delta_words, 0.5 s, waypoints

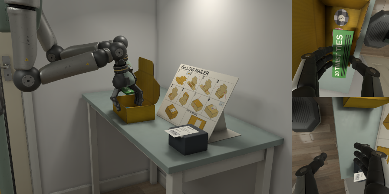R -77 381 1264, 17 98 6, 88 -18 44, 72, tips 0 -46 145, 23 43 147, 0 44 147, -23 44 147. L -109 378 1567, 8 99 11, -89 12 -43, 40, tips 0 30 145, 23 -27 147, 0 -27 147, -23 -27 147. Base. Camera 526, 0 27 96, 100 0 0

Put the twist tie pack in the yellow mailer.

R right 0 close 1t500500500i500501500r500500500 L right 35 down 21 near 29 tipnear 7 cw 4 tipleft 6 close 15t500489498i500506499m500506499r500506499 B500500500
